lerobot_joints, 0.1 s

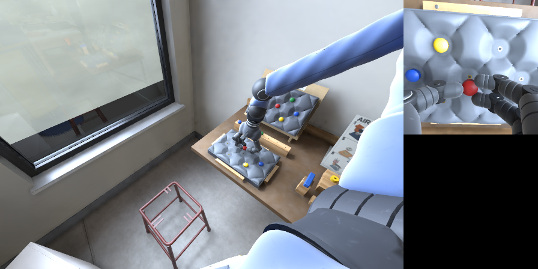R joints -50 119 18 121 -49 -2 116, 568 -501 73, 4 1 -100, 93 36 4, 14, tips 0 -23 159, 15 14 160, -15 12 161. Torso joints 746. Base. Head -25 44. Camera 129 -43 765, 65 -30 -70, -42 -91 0
{"j1.pos": -49.9, "j2.pos": 118.9, "j3.pos": 17.9, "j4.pos": 120.7, "j5.pos": -48.7, "j6.pos": -2.3, "j7.pos": 116.0, "grip.pos": 9, "thumb_x.pos": 0.0, "thumb_y.pos": -22.9, "thumb_z.pos": 158.6, "index_x.pos": 15.2, "index_y.pos": 14.2, "index_z.pos": 160.5, "middle_x.pos": -15.2, "middle_y.pos": 12.3, "middle_z.pos": 160.7, "t1.pos": 746.3, "forward.pos": 0.0, "left.pos": 0.0, "turn_left.pos": 0.0, "pan.pos": -24.9, "tilt.pos": 44.4}

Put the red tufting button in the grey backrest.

{"j1.pos": -51.9, "j2.pos": 119.3, "j3.pos": 18.2, "j4.pos": 120.2, "j5.pos": -47.3, "j6.pos": -3.2, "j7.pos": 115.9, "grip.pos": 0, "thumb_x.pos": 0.0, "thumb_y.pos": -16.7, "thumb_z.pos": 156.3, "index_x.pos": 15.2, "index_y.pos": 8.7, "index_z.pos": 157.4, "middle_x.pos": -15.2, "middle_y.pos": 6.4, "middle_z.pos": 157.6, "t1.pos": 746.3, "forward.pos": 0.0, "left.pos": -0.1, "turn_left.pos": 0.0, "pan.pos": -24.9, "tilt.pos": 44.4}
